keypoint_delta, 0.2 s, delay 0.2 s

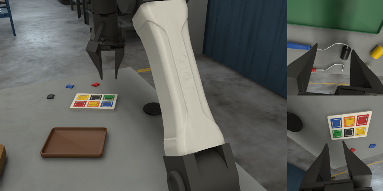R -84 289 640, 1 99 13, -100 1 -6, 32. L -598 245 342, -3 100 -1, -94 -3 -35, 75. Camera 370, 0 48 88, 100 0 0

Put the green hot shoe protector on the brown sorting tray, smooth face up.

R491527517502500501502500509
